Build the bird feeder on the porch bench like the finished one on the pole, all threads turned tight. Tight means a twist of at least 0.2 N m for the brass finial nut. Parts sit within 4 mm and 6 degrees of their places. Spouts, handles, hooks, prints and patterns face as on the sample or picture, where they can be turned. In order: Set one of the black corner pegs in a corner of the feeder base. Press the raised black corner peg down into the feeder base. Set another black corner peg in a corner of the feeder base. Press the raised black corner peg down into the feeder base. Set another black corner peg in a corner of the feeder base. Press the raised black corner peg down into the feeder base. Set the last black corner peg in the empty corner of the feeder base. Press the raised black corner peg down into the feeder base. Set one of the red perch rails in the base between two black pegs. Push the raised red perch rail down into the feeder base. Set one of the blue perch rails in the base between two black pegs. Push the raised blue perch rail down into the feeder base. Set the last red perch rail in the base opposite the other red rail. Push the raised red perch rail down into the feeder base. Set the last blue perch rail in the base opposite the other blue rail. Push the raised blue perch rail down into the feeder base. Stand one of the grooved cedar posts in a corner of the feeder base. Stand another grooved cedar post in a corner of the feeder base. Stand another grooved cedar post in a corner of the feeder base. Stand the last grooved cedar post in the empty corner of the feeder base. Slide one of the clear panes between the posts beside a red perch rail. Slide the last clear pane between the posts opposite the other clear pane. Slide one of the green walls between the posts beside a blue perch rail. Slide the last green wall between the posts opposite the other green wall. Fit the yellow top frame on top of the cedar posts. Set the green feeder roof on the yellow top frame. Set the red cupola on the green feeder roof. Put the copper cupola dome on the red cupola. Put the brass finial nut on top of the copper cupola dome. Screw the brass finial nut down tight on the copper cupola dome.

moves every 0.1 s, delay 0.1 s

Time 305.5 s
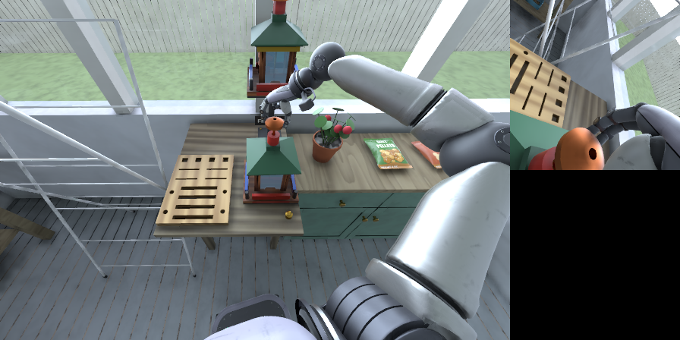C551 R514584363500600502413499549049t513508604i520570605m506570605r492536547e580547294 E485551

R499503499
R499503499
R499503499
R499503499
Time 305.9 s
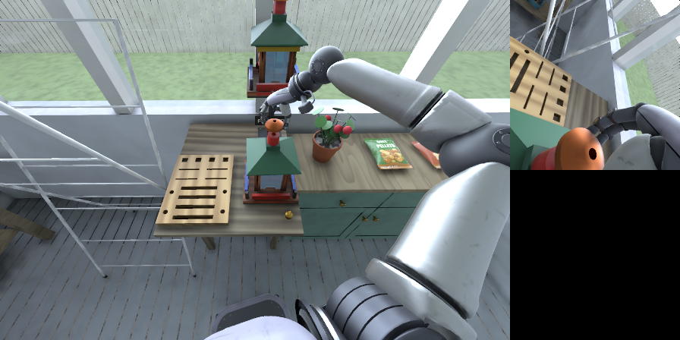C551 R514585362500600502413500549049t513508604i520570605m506570605r492536547e580547294 E485551

R499502499
hold
hold
hold
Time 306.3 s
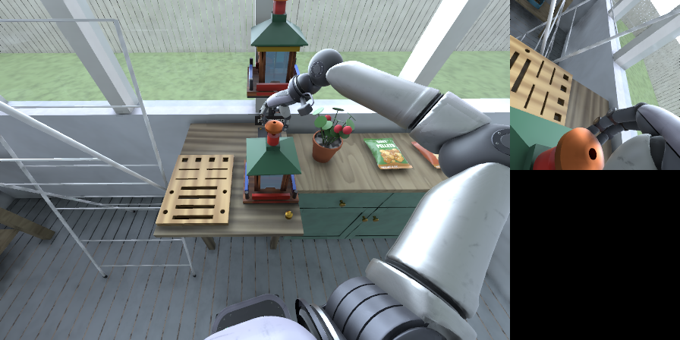C551 R514586362500600502413499549049t513508604i520570605m506570605r492536547e580548294 E485551

R500504499
R500509499
R500512499e503508501
R499511499
R499509499
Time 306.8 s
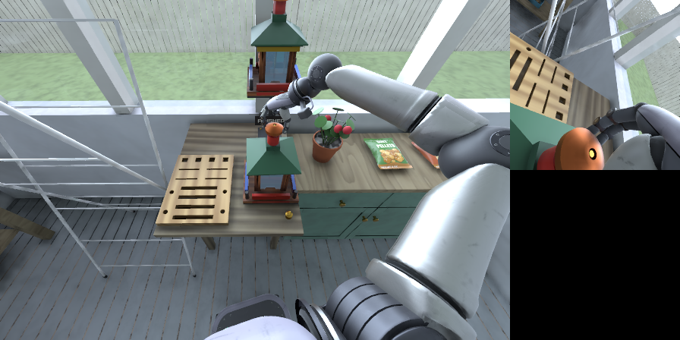C551 R514589363500600502413500549049t513508604i520570605m506570605r492536547e581549294 E485551

R499506499
R499505499
R499504499
hold
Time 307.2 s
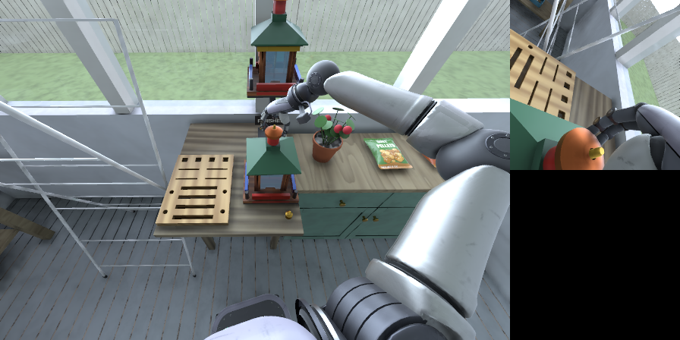C551 R514592362500600502413499549049t513508604i520570605m506570605r492536547e581550294 E485551

hold
R499501499
R499500499t501512499i499494500m500494499
Rt500504500i500498500m500498500
Rt500499500i500501500m500501500
Rt500498500i500502500m500502500
Rt500497500i500503500m500503500
R500499500t500496500i500504500m500504500
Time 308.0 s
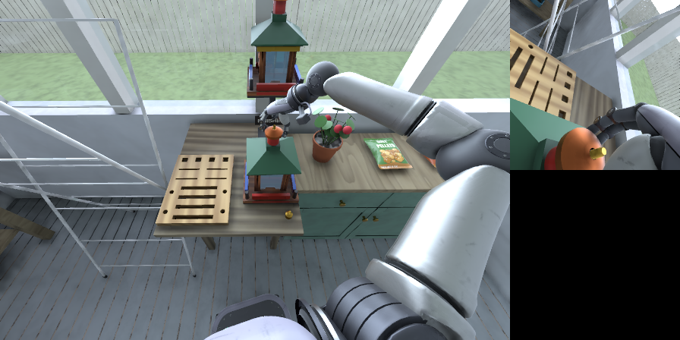C551 R514592362500600502413500549053t513506604i520572605m506571605r492536547e581550294 E485551

Rt500491500i500508500m500509500r500499504
Rt500493500
Rr500499505
Rr500499505
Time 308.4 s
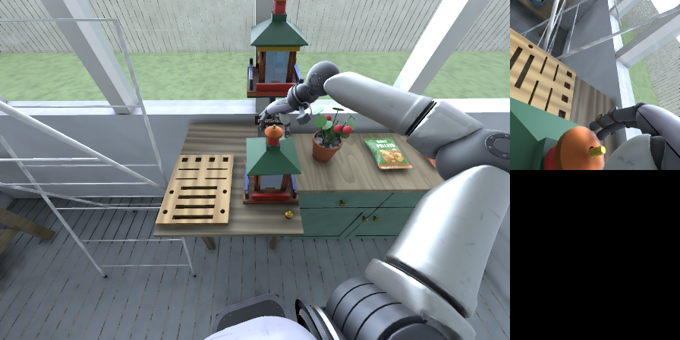C551 R514592363500600502413499549069t513498604i520580605m506580605r492535551e581550294 E485551

R499498499
R499492499
R499485498
R499477495
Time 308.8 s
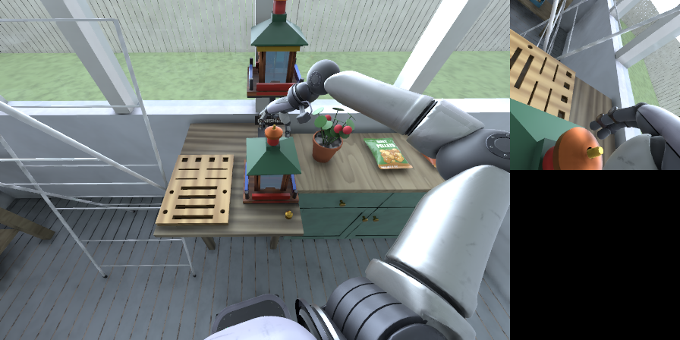C551 R514591363500600502413499549070t513498604i520580605m506581605r492534555e581550294 E485551

R499473492
R499479490
R500489490
hold
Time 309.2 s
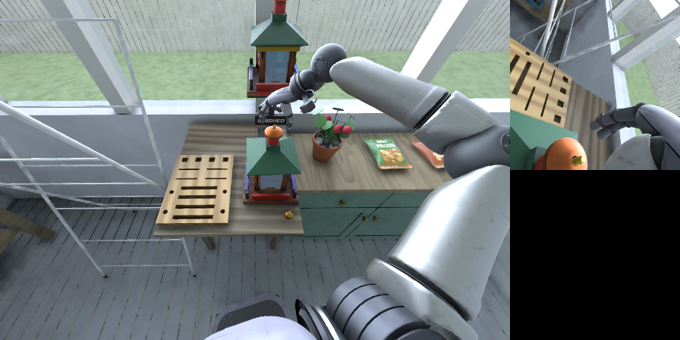C551 R514583360500600502413499549070t513498604i520580605m506581605r492534555e581547293 E485551

R500499497
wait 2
Ri499501500m500499500
Rt500498500i498503500m499488498
Rt500495500i495506500m498467485
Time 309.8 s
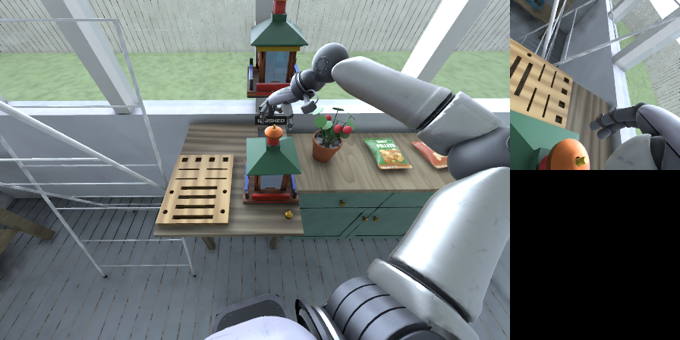C551 R515583359500600502413499549070t513498604i520581605m506581605r492534555e582547292 E485551

Rt500493499i494507499m499461469
Rt500494499m501470461
Ri497502499
hold
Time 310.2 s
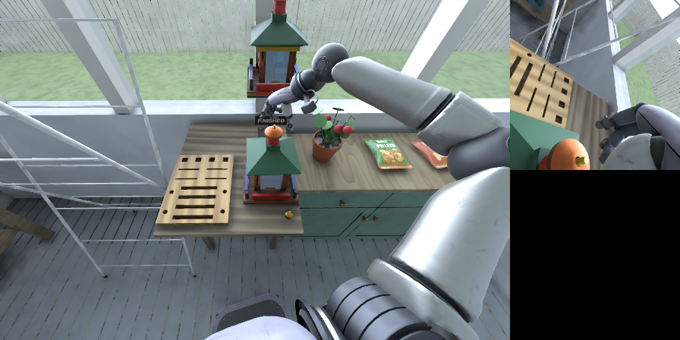C551 R515583359500600502413499549060t512491604i514588604m504540577r492534555e582547292 E485551

Rm500499496
hold
R500497497t500508501i499492501m500500499
R501492494t500512501i499488501
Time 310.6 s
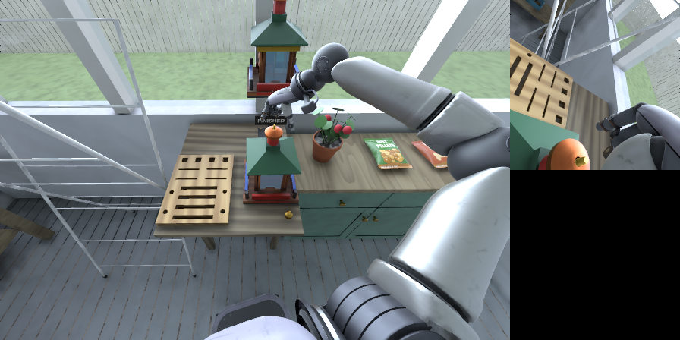C551 R515583359500600502413499549059t512490603i513587605m505536563r492534555e582547292 E485551

R504485486t500513501i500488500
R508477476500499500500t500512500
R513472464500498500500t500512500i500493499
R516470454500497500500t500503500i500499500
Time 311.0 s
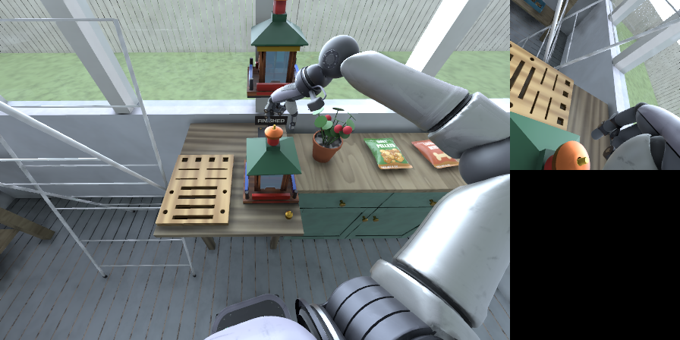C551 R517577354500600502413499549037t512505605i513573605m505536562r492534555e584547289 E485551

R517479451500496500500t500507500i500493500m500500499r500500499
R515495453500495500500t500503500i500495500m500501500r500500501
R513517458499494500500m500501500
R513536463499494499500t500502500i500497500m500500501r500500501
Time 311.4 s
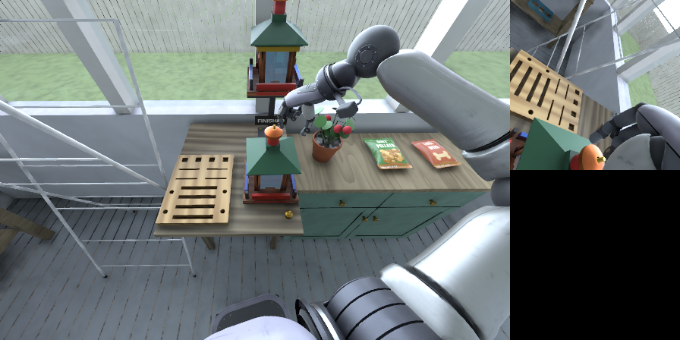C551 R523572337500600502410499544027t512512605i513566605m505537562r492534555e593551280 E485551

R513551470499494499500t501508499i501492499m500500499r500500498
R512559476499493500500t500501500i500501500m500499500r499500500
R510564483499493500500i500502500
R507565489499493500500m500500501r500500501
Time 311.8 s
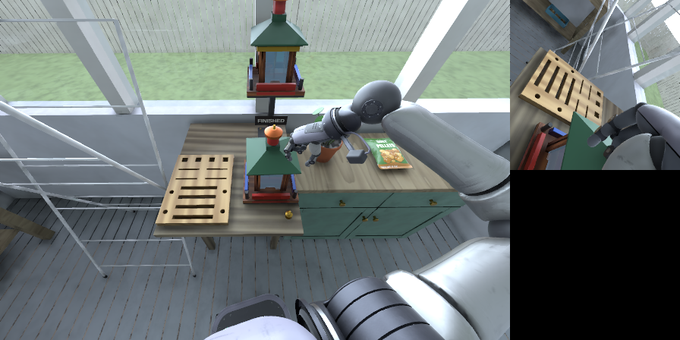C551 R528590327500600502407499537022t513516604i513563605m505537562r491534555e600566272 E485551

R504566493499494499500
R502566495499494500500
R502565496500494500500
R501563497500495500500
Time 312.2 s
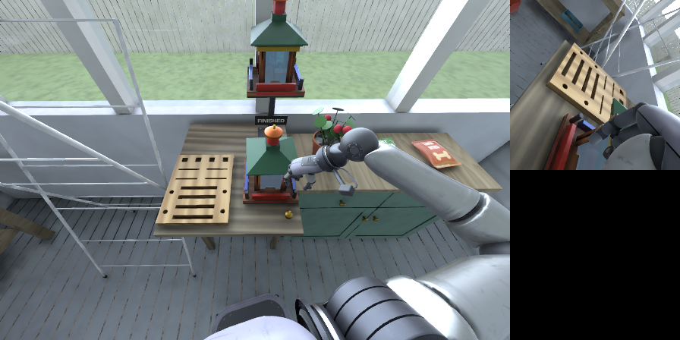C551 R530614324500600500405500530025t513513605i513565605m505537563r492534555e603577267 E485551

R501557499
R500550500500498499500
R500541500
R500533500
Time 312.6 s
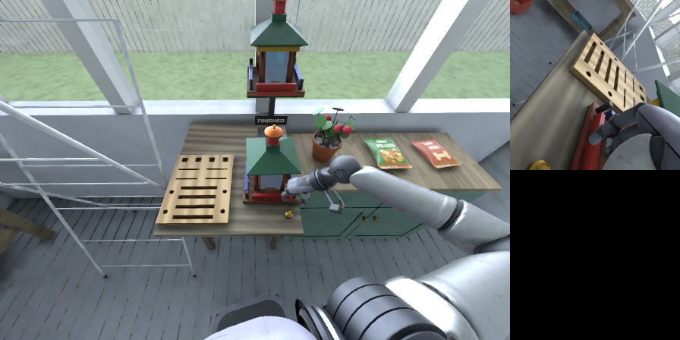C551 R530634324500600500403500526025t513513605i513565605m505537563r492534555e603578267 E485551

R499522500
R499512499
hold
hold
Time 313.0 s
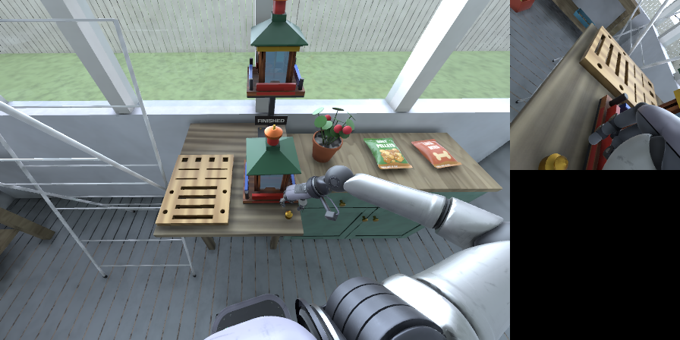C551 R530642324500600500403500526025t513513605i513565605m505537563r492534555e602576270 E485551

hold
R499499500
hold
R499499501
R499499501
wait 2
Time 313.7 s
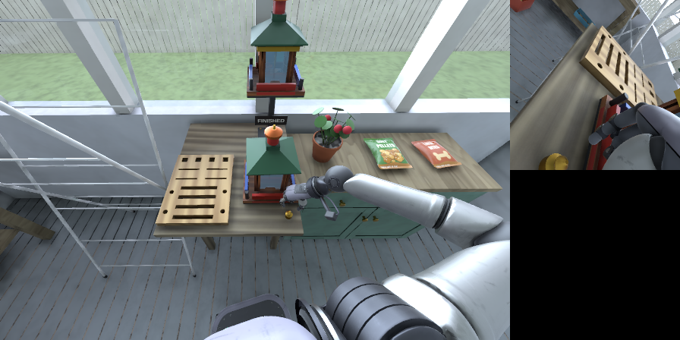C551 R530642324500600500403500526025t513513605i513565605m505537563r492534555e602576270 E485551

R499505500
R499510500
R499517500
R499521500
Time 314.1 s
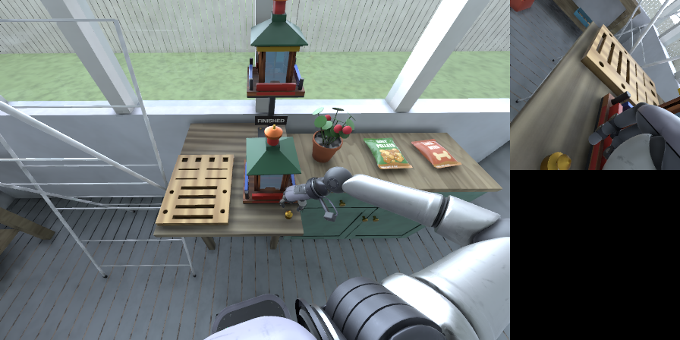C551 R530644324500600500403500525025t513513605i513565605m505537563r492534555e602575271 E485551

R499524499500500501500
R500524499
R500520500
R499515500
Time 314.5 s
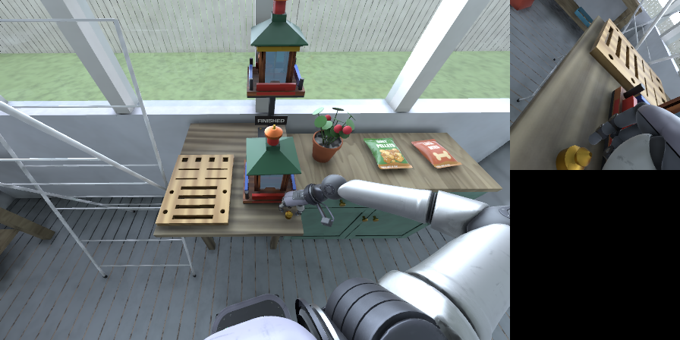C551 R530652324500600500403499525025t513513605i513565605m505537563r492534555e600573275 E485551

R499508500
R499503499
hold
Rt500505500i500496500
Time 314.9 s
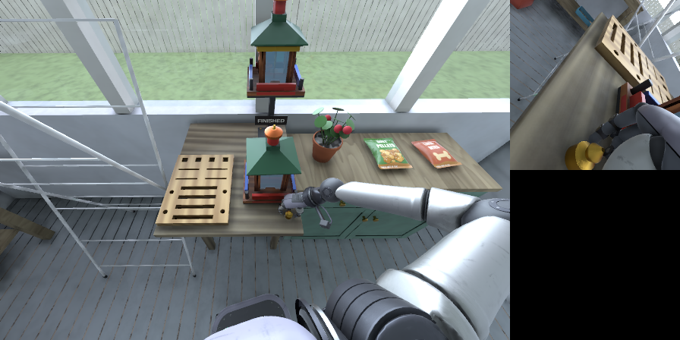C551 R530655324499600500403499526025t513513605i513565605m505537563r492534555e598571278 E485551

Rt500506500i500495500
hold
Rt500505500i500495500
Rt500504500i500495500
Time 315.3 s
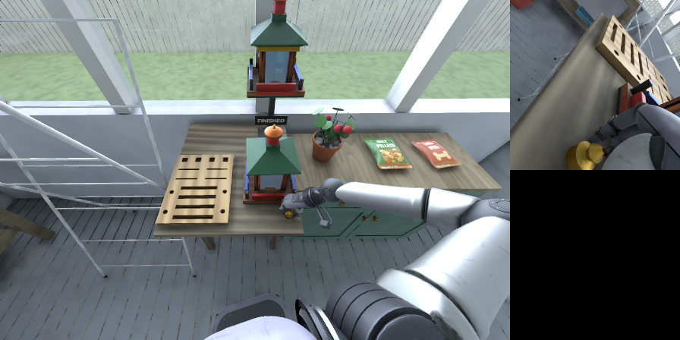C551 R530655324499600500403499526018t513519605i513561605m505537563r492534555e598572278 E485551

Rt500504500
Rt500505500i500495500
Rt500500499i500495500
Rt500502499i500498499
Rt501507498i501494498m500500498r500500499
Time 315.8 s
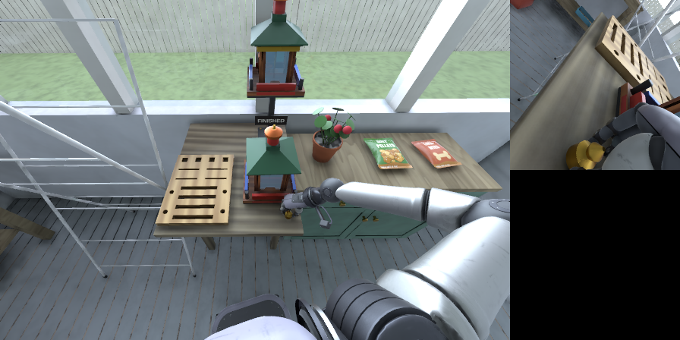C551 R530655324499600500403499526012t513522605i513557606m505537563r492534555e598572278 E485551

R499498500t501512497i501492497m500500497r500500497
R499493500i501491498
R499485500m500500497
R499473499500499500500t500505499i500496499m500500497r500500498
